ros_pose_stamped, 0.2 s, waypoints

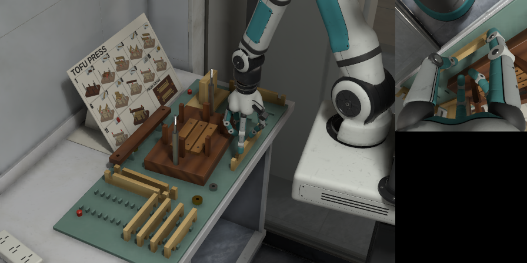R 385 -161 854, 0 0 -100, 99 -11 0, 32, tips 0 -24 146, 80 -26 150, 14 19 147, -14 19 147, -91 -30 145. Base. Camera 10 1234 1960, 28 -74 -61, -94 -35 0
pose: {position: {x: 0.3853, y: -0.1607, z: 0.8544}, orientation: {x: -0.747, y: -0.665, z: -0.001, w: 0.001}}
gripper: {position: 0.0318}
thumb: {thumb_x: 0.0000, thumb_y: -0.0238, thumb_z: 0.1465}
index: {index_x: 0.0799, index_y: -0.0260, index_z: 0.1502}
middle: {middle_x: 0.0143, middle_y: 0.0194, middle_z: 0.1469}
ring: {ring_x: -0.0140, ring_y: 0.0193, ring_z: 0.1466}
little: {little_x: -0.0914, little_y: -0.0296, little_z: 0.1451}
base: {forward: 0.0000, left: 0.0000, turn_left: 0.000}

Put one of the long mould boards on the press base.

pose: {position: {x: 0.3764, y: -0.1632, z: 0.8437}, orientation: {x: -0.749, y: -0.662, z: 0.000, w: 0.002}}
gripper: {position: 0.0239}
thumb: {thumb_x: 0.0000, thumb_y: -0.0198, thumb_z: 0.1445}
index: {index_x: 0.1119, index_y: -0.0360, index_z: 0.1292}
middle: {middle_x: 0.0113, middle_y: 0.0163, middle_z: 0.1449}
ring: {ring_x: -0.0120, ring_y: 0.0163, ring_z: 0.1446}
little: {little_x: -0.1129, little_y: -0.0367, little_z: 0.1293}
base: {forward: -0.0001, left: -0.0002, turn_left: 0.000}
